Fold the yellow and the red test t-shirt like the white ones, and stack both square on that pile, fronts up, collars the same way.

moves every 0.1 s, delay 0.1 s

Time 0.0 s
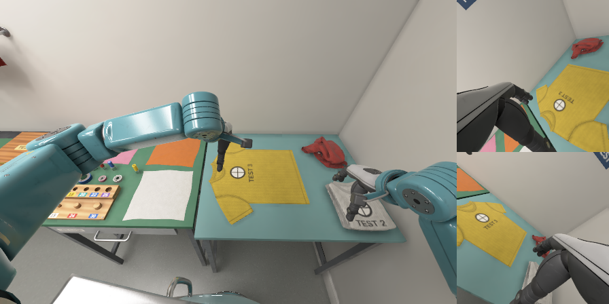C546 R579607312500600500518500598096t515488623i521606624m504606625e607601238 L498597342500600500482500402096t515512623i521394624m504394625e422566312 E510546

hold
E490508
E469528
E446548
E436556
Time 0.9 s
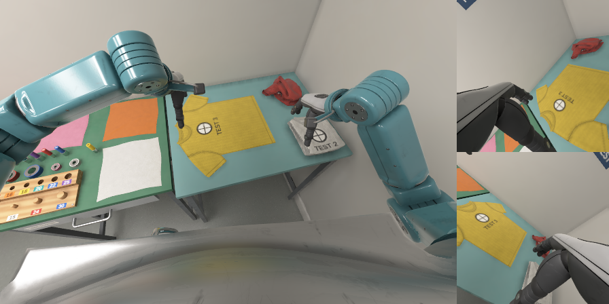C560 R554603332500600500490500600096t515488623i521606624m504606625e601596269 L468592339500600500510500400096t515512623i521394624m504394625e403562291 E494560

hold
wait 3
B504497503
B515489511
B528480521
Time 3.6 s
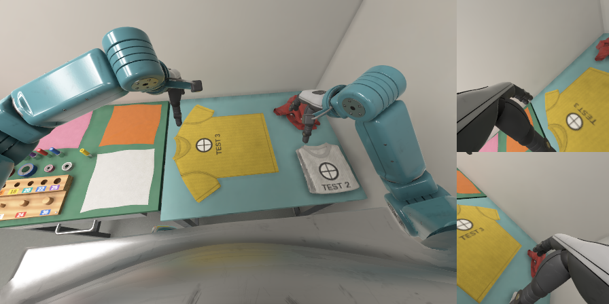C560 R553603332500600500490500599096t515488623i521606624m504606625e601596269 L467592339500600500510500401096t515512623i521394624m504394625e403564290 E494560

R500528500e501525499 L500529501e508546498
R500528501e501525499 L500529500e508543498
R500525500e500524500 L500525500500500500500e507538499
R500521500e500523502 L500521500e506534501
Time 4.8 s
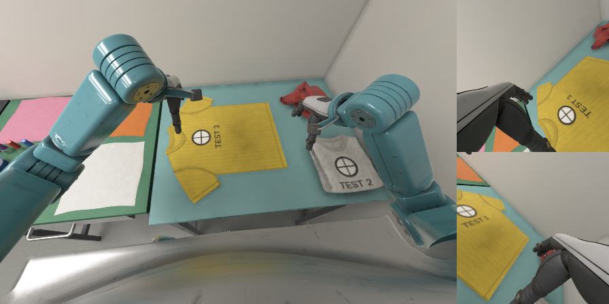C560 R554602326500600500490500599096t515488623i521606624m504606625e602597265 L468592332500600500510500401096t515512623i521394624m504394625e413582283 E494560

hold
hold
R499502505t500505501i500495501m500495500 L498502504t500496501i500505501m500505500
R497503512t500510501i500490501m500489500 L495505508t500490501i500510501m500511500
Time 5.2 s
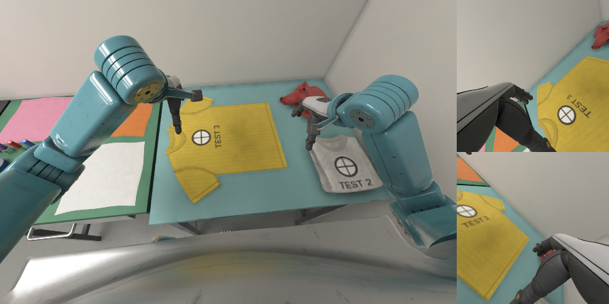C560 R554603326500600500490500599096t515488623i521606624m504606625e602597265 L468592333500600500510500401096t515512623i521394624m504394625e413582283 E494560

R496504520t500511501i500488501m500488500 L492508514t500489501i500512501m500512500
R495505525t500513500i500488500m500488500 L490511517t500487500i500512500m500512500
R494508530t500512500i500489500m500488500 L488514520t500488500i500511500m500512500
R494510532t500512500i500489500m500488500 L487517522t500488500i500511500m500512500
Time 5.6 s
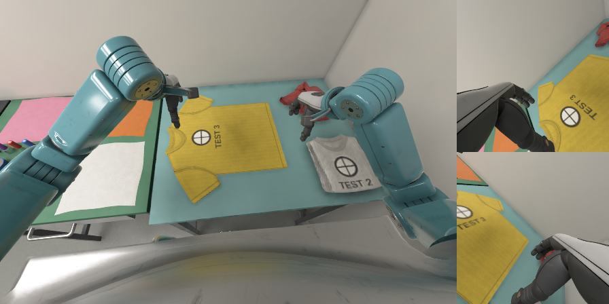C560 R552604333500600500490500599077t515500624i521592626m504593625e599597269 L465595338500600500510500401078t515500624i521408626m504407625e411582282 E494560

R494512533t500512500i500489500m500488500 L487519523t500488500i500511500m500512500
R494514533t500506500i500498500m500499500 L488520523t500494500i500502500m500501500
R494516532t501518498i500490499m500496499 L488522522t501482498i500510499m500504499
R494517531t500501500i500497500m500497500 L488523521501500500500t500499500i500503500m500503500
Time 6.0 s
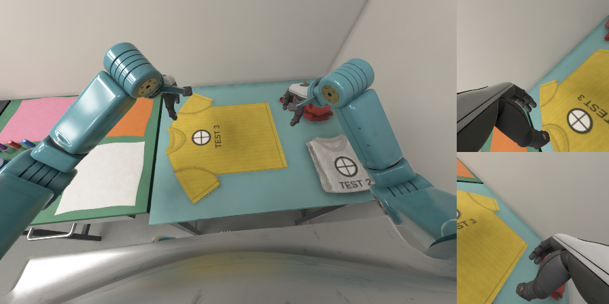C560 R550609347500600499490501599051t515514624i521580626m504581625e594597276 L460602347500600499510499401051t515486624i521420626m504420625e409583280 E494560

R494518530t500507499i500493499m500495499 L489525520t500494499i500506499
R495520529t499494500i500502500m500498500 L489526520t499505500i500498500
R495522528t500496500 L490528519
R495523527 L491529519t500504501
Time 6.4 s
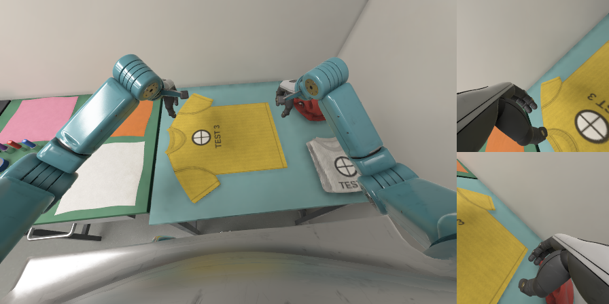C560 R548617360500600499490501599040t515521624i521575625m504577625e589596281 L455613356500600500510500401041t515480624i521425625m504422625e409584279 E494560

R496524524 L492530518
R496525522 L493530517
R497527520 L494532514
R497529518 L495533512
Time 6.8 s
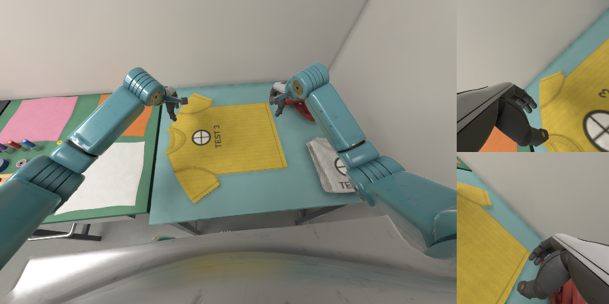C560 R546627370500600499490501599046t515516624i521577625m504577625e583596285 L451625363500600500510500401046t515484625i521423625m504422625e412586279 E494560

R497529515 L497531510
R497526511 L497528508
R499520508 L498522506
R499515505 L499516504
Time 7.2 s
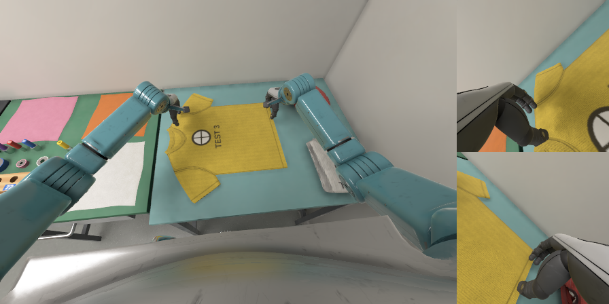C560 R545638377500600499489501599046t515516624i521577625m504577625e578595287 L450638368500600500510500401046t515484625i521423625m504422625e416588279 E494560

R500508502 L500508502
R500503500
hold
R500500500
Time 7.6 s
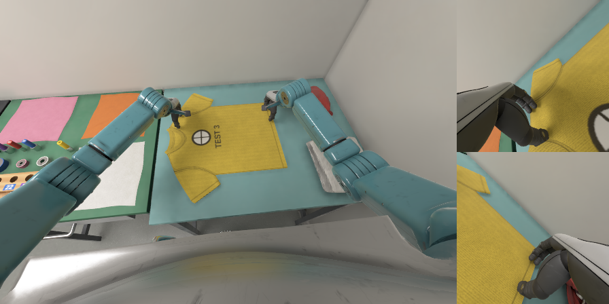C560 R544642378500600500489500599046t515516624i521577625m504577625e576596287 L449642369500600500510500401046t515484625i521423625m504422625e418589279 E494560

hold
R500501500 L500501500
R500502500 L500503500
R500503500 L500504500
R500503500 L500504500
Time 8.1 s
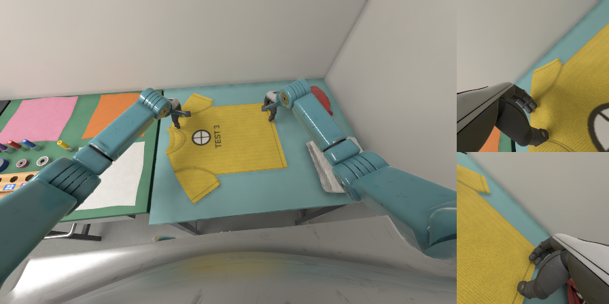C560 R544643378500600500490500599046t515516624i521577625m504577625e576596287 L449643369500600500510500401046t515484625i521423625m504422625e418589279 E494560

R500503500 L500504500
R500504500500501500500 L500505500
R500504500 L500505500
R500504500 L500505499
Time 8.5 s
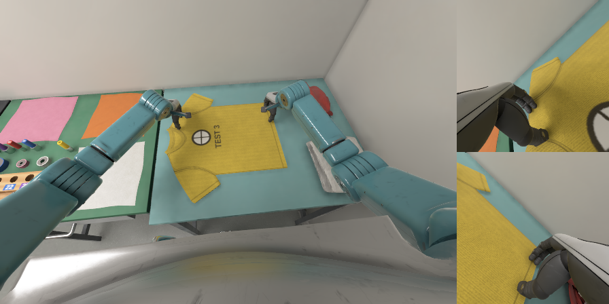C560 R544644378500600500490500600046t515516624i521577625m504577625e576596287 L449644369500600500510500401046t515484625i521423625m504423625e419589280 E494560

R500504500
R500505500
Rt500500501m500500501
hold
Lt500500499
hold
R500505499t500501500
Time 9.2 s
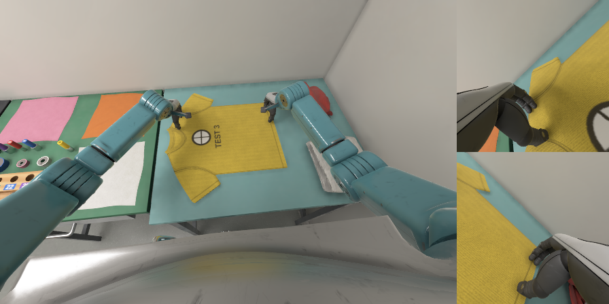C560 R544644379500600500490500600046t515516625i521577625m504577625e576596288 L450644369500600501510500401046t515484624i521423625m504423625e419589280 E494560

Rt500504500i500498501m500497501 Lt500497500i500502500m500503500
Rt500506499i500496500m500495500 Lt500496500i500504500m500505500
Ri500495500m500495500 L499505499i500504500
R500504499t500505500i500494500m500495500 Lt500496500i500504500m500504500
Rt500504500i500495500m500495500 Li500504500m500504500
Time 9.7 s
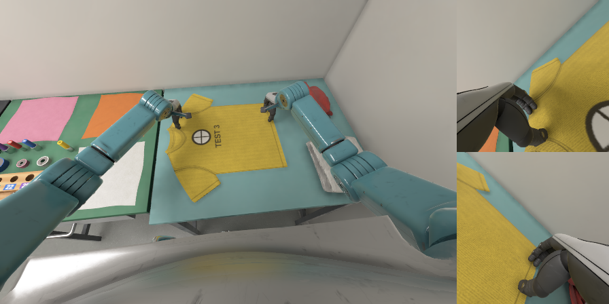C560 R544644378500600501490499600039t515520624i521574625m504573625e576596288 L450644369500600501510501401041t515482624i521425625m504427625e419589280 E494560

Ri500495500m500495500 Lt500496500i500504500m500504500
R501505500t500504500i500494500m500495500 Li500504500m500504500
Rt500504500i500495500m500495500 Lt500496500i500504500m500504500
Rt500504500i500494500m500496500 Li500504500m500504500
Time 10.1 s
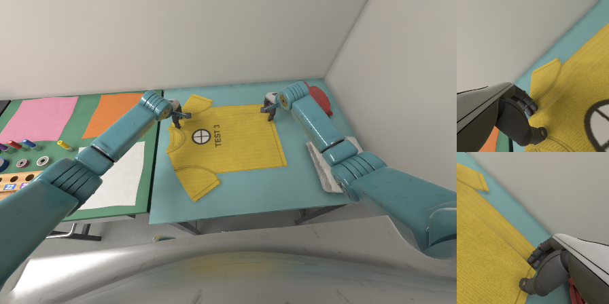C560 R544644378500600501490499600030t515523624i521568626m504567625e576596288 L450644369500600501510501401034t515480624i521430625m504431625e419589280 E494560

Rt500505500i500494500m500496500 Lt500496500i500504500m500504500
Rt500505500i500494500m500496500 Li500504500m500504500
R500504499t500505500i500494500m500496500 Lt500496500i500504500m500504500
Rt500505500i500494500m500496501 Lt500496500i500504500m500504500
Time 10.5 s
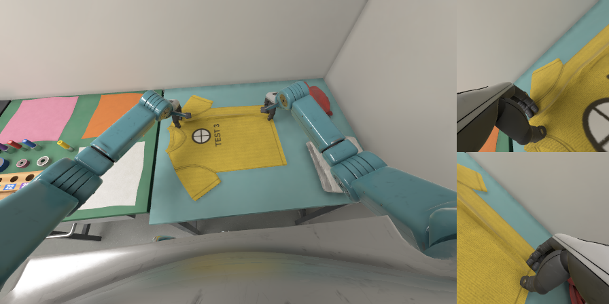C560 R544644379500600501490500600020t515527624i521561626m504562625e576596288 L450644369500600501510501401027t515477624i521434625m504436625e419589280 E494560

Rt500505500i500494500m500496501 Lt500496500i500504500m500504500
Rt500506500i500493500m500495500 Lt500496500i500504500m500504500
Rt500506500i500493500m500495500 Lt500495500i500504500m500504500
R501505500t500506500i500492498m500495500 Li500504500m500504500
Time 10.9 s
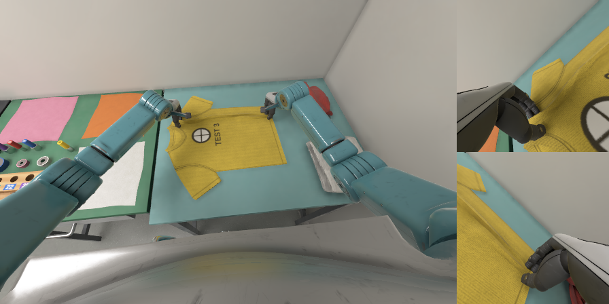C560 R544644378500600501490499600009t515532625i521555626m504556625e576596288 L450644369500600501510501401020t515474624i521439625m504441625e419589280 E494560

Rt500507499m500495500 Lt500495500i500504500m500504500
Rt500503499m500495500 L500505500t500495500i500504500m500504500
R501504499i500498500m500494500 Lt500495500i500504500m500504500
Rt502519494i498489496m500495497 Lt500495500i500504500m500504500
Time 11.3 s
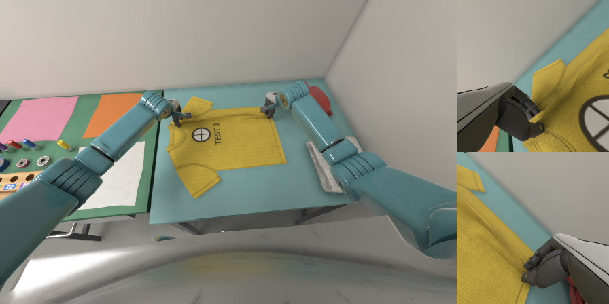C560 R544644379500600500490500600003t515533625i522551626m504551626e576596288 L450644369500600501510501401011t515470624i521444625m504445625e419589280 E494560

R501505499t503534486i497480490m501492494 L499505499t500494500i500504500m500504500
Rt505544477i497473485m501488491 Lt500494500i500504500m500504500
Rm501488492 Lt501494500i500504500m500504500
Rt505542478 L499505500t501498499i500505499m500504500
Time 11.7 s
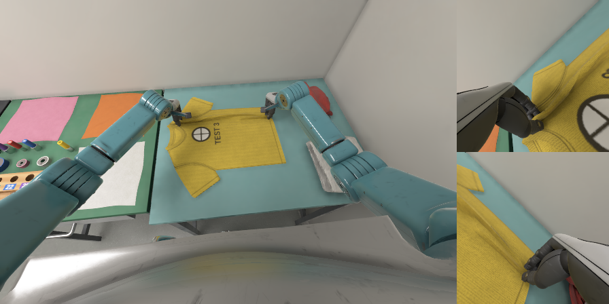C560 R544644378500600500490500600001t516535625i521550626m505550625e576596288 L450644369500600501510501401003t515467625i521448625m504449625e419589280 E494560

Lt501489497i500506498m500503499
Rm501489494 Lt503473490i498515493m500508495
L499505499t505460482i497523488m501512493
Lt506457478i496524486m501513492
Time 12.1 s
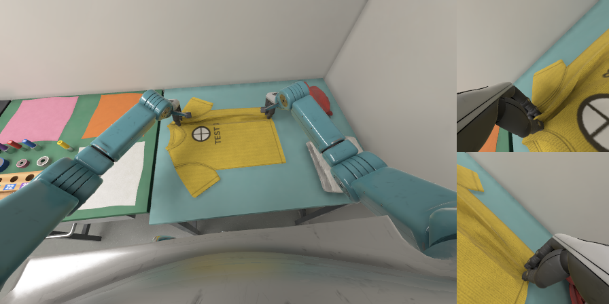C560 R544644378500600500490500600000t516536625i521551626m504548624e576596287 L450644369500600500510500401000t515466625i522451625m504451625e419589280 E494560

hold
Li496525486m502514492
hold
R500505500
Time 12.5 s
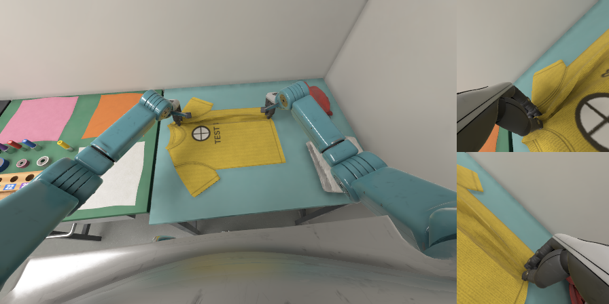C560 R544644378500600500490500600000t516535625i521550626m506549624e576596287 L450644369500600500510500401000t514464625i521450625m505451625e419589280 E494560

hold
hold
R500504500
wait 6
L498506500
hold
R500505500 L498505499
hold
hold
R501499500500500500500 L498500500
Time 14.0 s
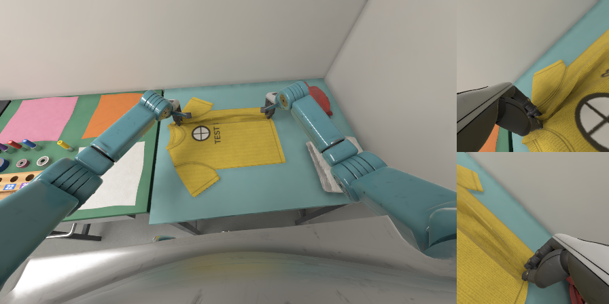C560 R544644378500600500490500600000t516535625i521550626m506549624e576596288 L450644369500600501510501401000t514464625i521450625m503451625e419589280 E494560

R501493500501499500500 L498494499501500501500
R501484500502499501500 L498485500502500501500
R502476500503500501500 L499477499503500500500
R502471500504500500500 L499471500503500500500i497526485
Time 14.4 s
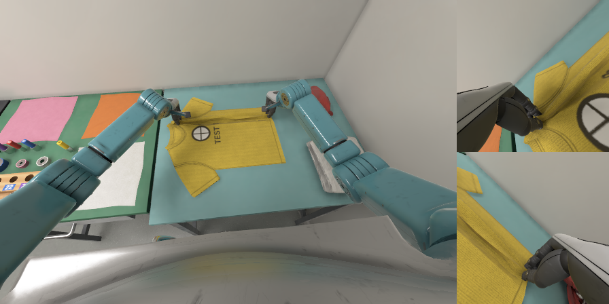C560 R544641378500600501490499599000t516536625i521551626m506549624e577596286 L449641368499600502510502401000t514464625i521450625m503451625e417589279 E494560

R502469501504500500500 L499469500504500501500
R501468501504500501500 L499467501504500501500
R501467502504500501500 L499467500504500500500
R500467502505500500500 L499468502505500500500
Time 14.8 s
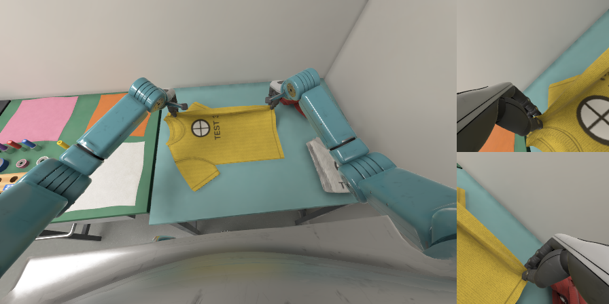C560 R545629378499600507490493599000t516536625i521551626m506549624e580595286 L449629369499600507510507401000t514464625i521450625m503452625e414587278 E494560

R500467503505500500500 L500468503505500501500
R500469504505500501500m499488493 L500468504505500501500
R500469506505500501500 L500468505505500501500e494490506
R499469507505500500500 L499469507505500501500
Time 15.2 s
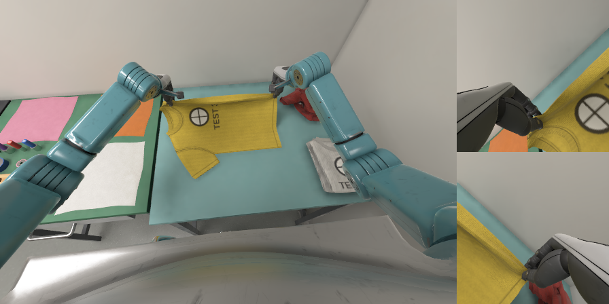C560 R545615380498599514490485598000t516536625i521551626m506549625e582593288 L449615370498599514510514402000t514464625i521450625m503452625e411585280 E494560

R499468508505500500500 L499469508505500500500
R499469508506500501500 L499469509506500500500
R500469509506500501500 L499469509506500501500
R500470510506500500500 L499470510506500501500
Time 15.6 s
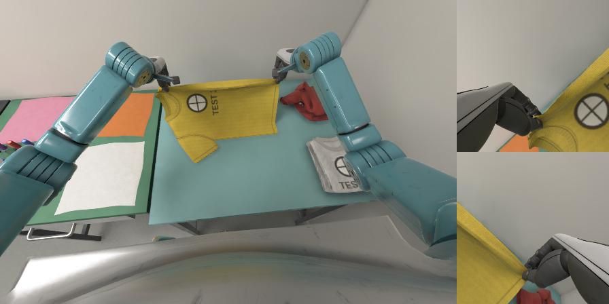C560 R545602383497598522490478597000t516536625i521551626m505549624e582590291 L448602373498598522510522403000t514464625i521450625m503452625e410581282 E494560

R499470510506500500500 L499470511506500500500
R498470511506500501500 L499470511506500500500
R499470511506500501500 L499470511506500501500
R499471512506500501500 L499471512506500501500
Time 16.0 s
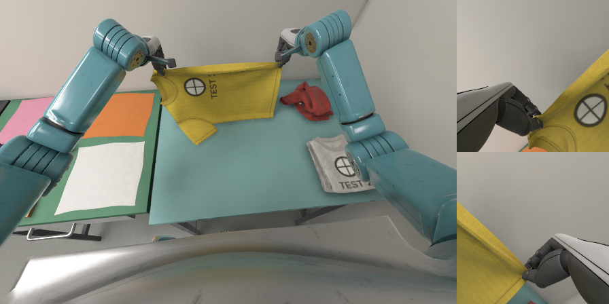C560 R544589388497595530491470595000t516536625i521551626m505549624e581586296 L448589378497595530509531405000t514464625i521450625m503452625e411577285 E494560

R499471514506500500500 L498471514506500501500
R499472516506500500500 L498472515506500501500e502485509
R498473517506500501500 L498473517506500500500e502484509
R498474518506500501500 L498474518506500500500
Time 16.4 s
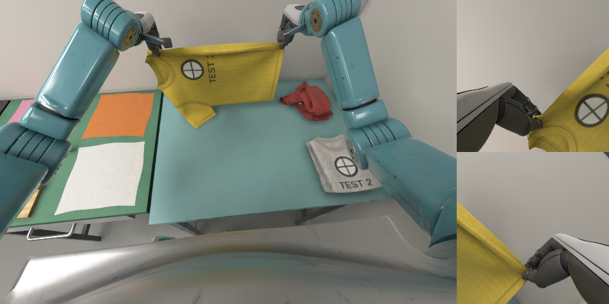C560 R544577394496592538491462592000t516536625i521551626m505549625e579581300 L447577384495592538509538408000t514464625i521450625m504452625e412571289 E494560

R498475518506500501500 L498475519506500501500
R498477518506500500500 L498477518506500501500
R499480517505500500500 L499480516505500500500
R499485513504500500500 L498485513504500500500
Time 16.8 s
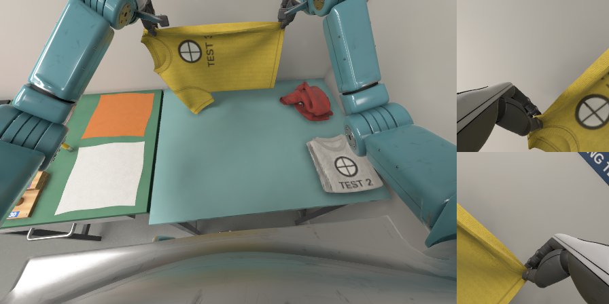C560 R543566402495589545491454589000t516536625i521551626m505549625e576575305 L447566392495589546509546412000t514464625i521450625m504452625e414565293 E494560

R499489509503500501500 L499489510503500501500
R499494505 L500494505
R500498502501500500500 L500498501501500500500
hold
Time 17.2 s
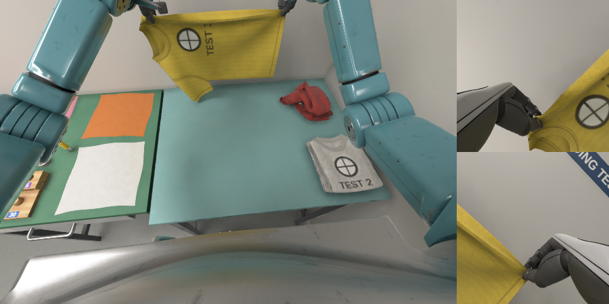C560 R542561406495587549492451587000t516537625i521551626m505549625e574571307 L447561396494587549508549413000t514464625i521450625m504452625e416562295 E494560

hold
hold
hold
hold
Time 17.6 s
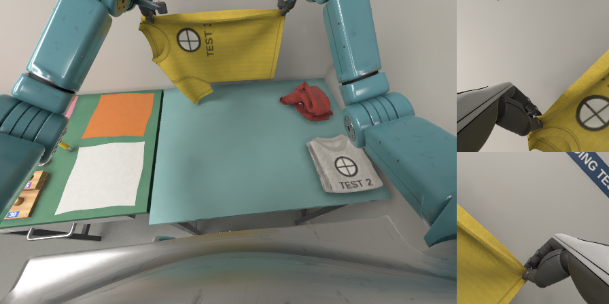C560 R542561406495587549491450586000t516537625i521551626m505549625e574571307 L446561396495587549508550414000t514464625i521450625m504452625e416563295 E494560

hold
hold
hold
hold
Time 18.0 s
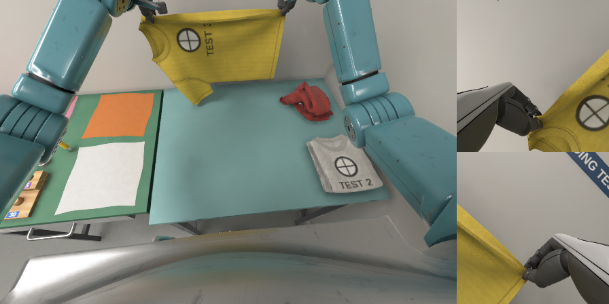C560 R542561406495587549491450586000t516537625i521551626m505549625e574571307 L446561396495587549508550414000t514464625i521450625m504452625e416563295 E494560

hold
hold
hold
hold
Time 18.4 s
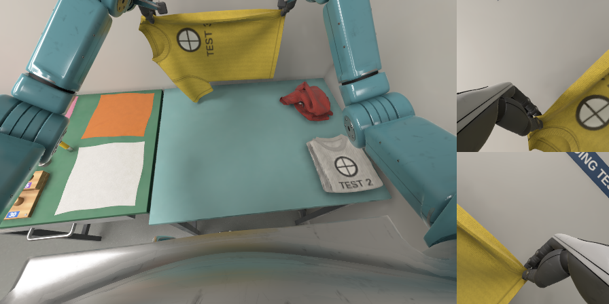C560 R542561406495587549491450586000t516537625i521551626m505549625e574571307 L446561396495587549508550414000t514464625i521450625m504452625e416563295 E494560

hold
hold
hold
R501502496 L500502497
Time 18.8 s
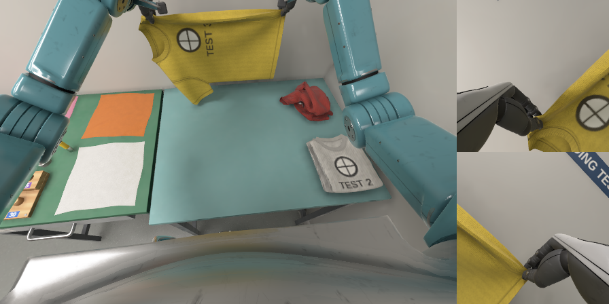C560 R542561406495587549491450586000t516537625i521551626m505549625e574571307 L446561396495587549508550414000t514464625i521450625m504452625e416563295 E494560

R501504492 L501504492
R502508486 L501507486
R502510482 L502510483
R502512479 L502512480
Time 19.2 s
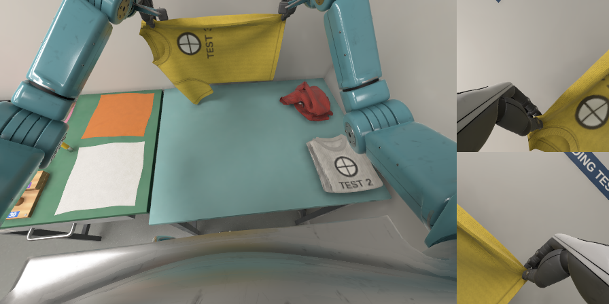C560 R543564402495587549491450586000t516537625i521551626m505549625e576574305 L447563392495587550508550414000t514464625i521450625m504452625e414565293 E494560

R503514478e514517486 L503514478
R503515477e514517484 L502515477
R503516477e512517484 L502516477
R502516478500500500500e510516483 L502516478
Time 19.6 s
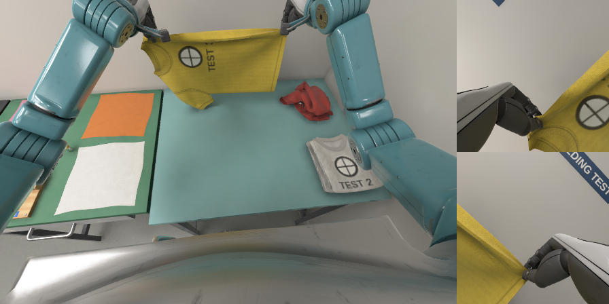C560 R544569393495587550491450586000t516537625i521551626m505549625e581581299 L448569383495587550508550414000t514464625i521450625m504452625e410572288 E494560

R502517479 L502517478
R502517479 L502517479
R502518479 L502518479
R502518480 L502518480
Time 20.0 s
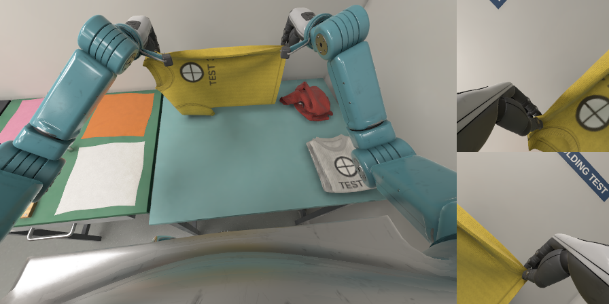C560 R545576384495586550491450586000t516537625i521551626m505549625e585588292 L449576374495587550508550414000t514464625i521450625m504452625e407578283 E494560

R502518480 L502518480e491511485
R502519480 L502518480e491510485
R503519480 L502518480e492511484
R503519480 L502519480e494512484
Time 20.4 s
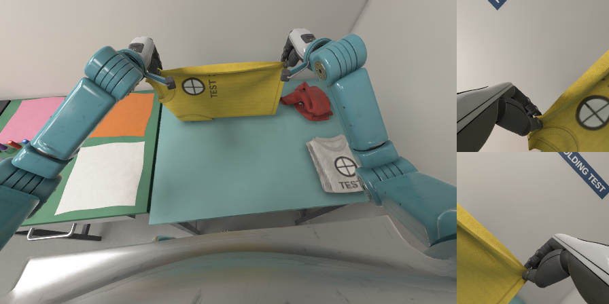C560 R545584375495587550491450586000t516537625i521551626m505549625e588594284 L449584366495587550508550414000t514464625i521450625m504452625e404583276 E494560

R502518480 L502519480e494511483
R502519480 L502519479500500500500e494511483
R502519480 L502518479
R502519480 L502519480
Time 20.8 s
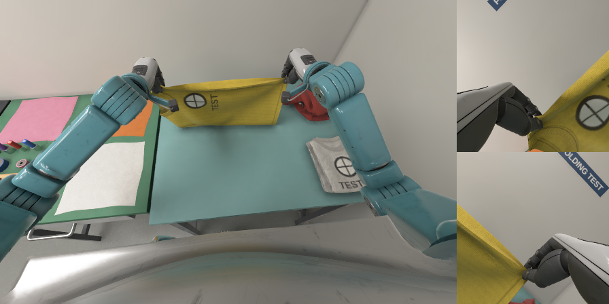C560 R546592367495587550491450586000t516537625i521552626m505549625e591599275 L450592357495587550508550414000t514464625i521450625m504452625e401587270 E494560

R502518480 L502519481
R502519480 L502519481
R502519481 L502519480
R502520481 L502520480
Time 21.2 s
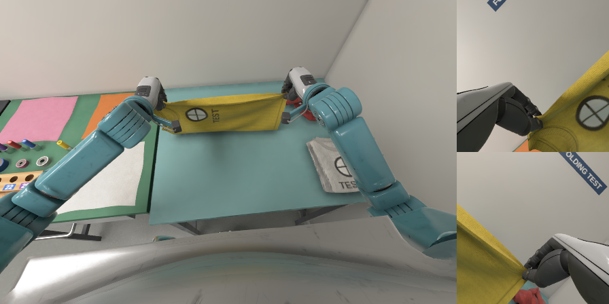C560 R547600358495587550491450586000t516537625i521552626m505549625e594602264 L451600349495587550509550414000t514464625i521450625m504452625e400592262 E494560

R503520481 L502520481
R503520481 L502519481
R502519481 L502519481e495504483
R502519480 L502520480
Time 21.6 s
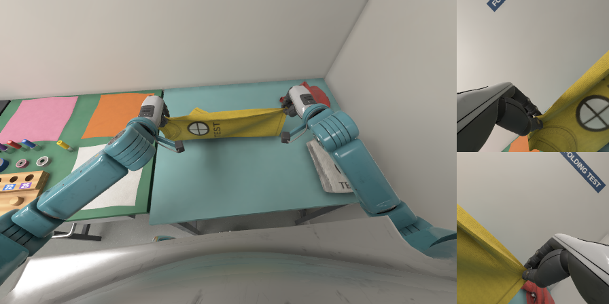C560 R548608351495587550491450586000t516537625i521552626m505549625e595605254 L452608341495587550509550414000t514464625i521450625m504452625e398595255 E494560

R502519480 L502519480
R502520481 L502520480
R502519481 L502519481
R502519480e502499475 L502519481
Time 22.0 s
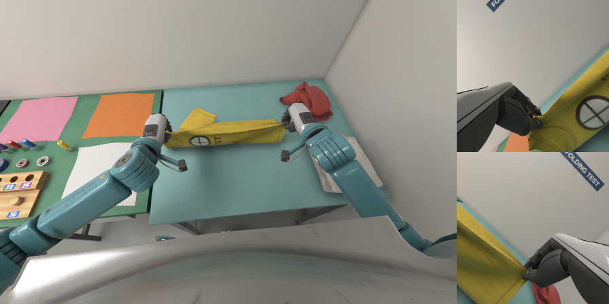C560 R549616342495587550491450586000t516537625i521552626m505549625e596606242 L453616333495587550508550414000t514464625i521450625m504452625e397597247 E494560

R502519480e502498474 L502519480
R502519480e500498474 L502519480
R502519480e498497473 L501518480
R502519480e497497473 L502519479
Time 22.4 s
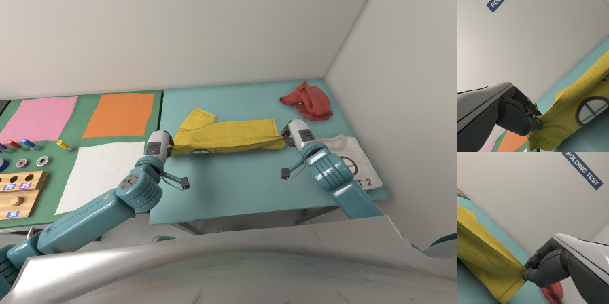C560 R550624334495587550491450586000t516537625i521552626m505549625e597605231 L454624324495587550508550414000t514464625i521450625m504452625e397599240 E494560

R502519480e496496474 L502519479
R503519480e495496474 L502519480
R503518479e494496474 L502518480
R502517479e493495474 L502518479
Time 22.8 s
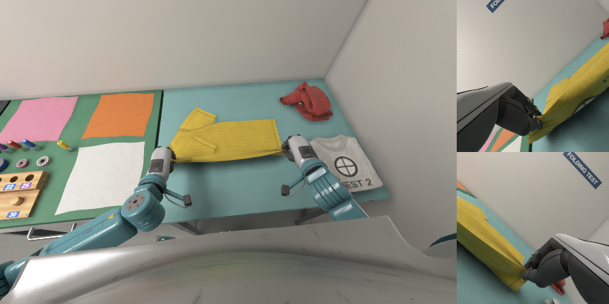C560 R550632326495587550491450586000t516537625i521552626m505549625e595603220 L455631316495587550508550414000t514464625i521450625m504452625e396600232 E494560

R502517479e491494474 L502517478
R502516478e490493474 L502516478
R503515477e490492473 L502514477
R503512478e490491475 L502512478
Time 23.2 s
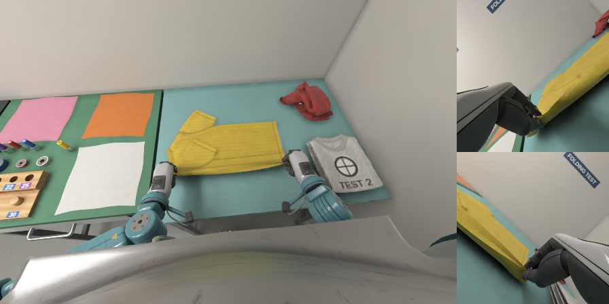C560 R551638316495587550491450586000t516537625i521552626m505549625e591601209 L455638307495587550508550414000t514464625i521450625m504452625e397600226 E494560

R502509480e490491478 L502509480
R502506484e491493482 L501507484
R501505488e493495487 L501505488
Re496497493 L501502494
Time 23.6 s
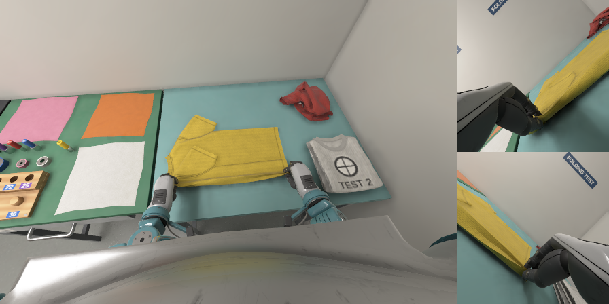C560 R552642309495587550491450586000t516537625i521552626m505549625e587597200 L456642299495587550508550414000t514464625i521450625m504452625e396599220 E494560

R500501498
L500500500
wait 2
R500499500 L499499500
R500498500t503531485i498479490m500494496 L499498500500500499500t505467485i498518491m501506495
